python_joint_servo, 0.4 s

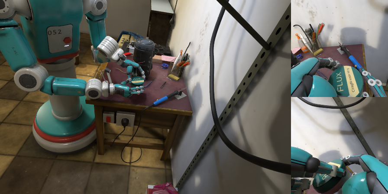R joints 37 2 -58 78 15 4 90, 368 166 535, -4 100 0, 100 4 0, 63, tips 10 -8 81, 16 69 82, 4 70 83, -6 26 43, -14 26 39. L joints 15 7 -18 136 -38 -100 97, 366 170 551, 59 -9 -80, -14 -99 0, 49, tips 8 -2 82, 16 -61 83, 5 -62 83, -7 -28 37, -14 -28 34. Torso joints 19. Camera 749 -223 928, -49 59 -64, 69 71 14
right.servo_j([0.638, 0.040, -1.006, 1.364, 0.270, 0.076, 1.576])
right.gripper.move(0.063)
right.move_thumb(0.010, -0.008, 0.081)
right.move_index(0.016, 0.069, 0.082)
right.move_middle(0.004, 0.070, 0.083)
right.move_ring(-0.006, 0.026, 0.043)
right.move_little(-0.014, 0.026, 0.039)
left.servo_j([0.268, 0.130, -0.322, 2.376, -0.669, -1.753, 1.700])
left.gripper.move(0.049)
left.move_thumb(0.008, -0.002, 0.082)
left.move_index(0.016, -0.061, 0.083)
left.move_middle(0.005, -0.062, 0.083)
left.move_ring(-0.007, -0.028, 0.037)
left.move_little(-0.014, -0.028, 0.034)
torso.move(0.019)

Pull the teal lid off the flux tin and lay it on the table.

right.servo_j([0.639, 0.041, -1.005, 1.367, 0.271, 0.073, 1.576])
right.gripper.move(0.042)
right.move_thumb(0.010, 0.006, 0.082)
right.move_index(0.016, 0.055, 0.083)
right.move_middle(0.004, 0.057, 0.083)
right.move_ring(-0.006, 0.027, 0.044)
right.move_little(-0.013, 0.026, 0.040)
left.gripper.move(0.034)
left.move_thumb(0.013, -0.037, 0.073)
left.move_index(0.014, -0.041, 0.082)
left.move_middle(0.003, -0.042, 0.080)
left.move_little(-0.014, -0.028, 0.033)
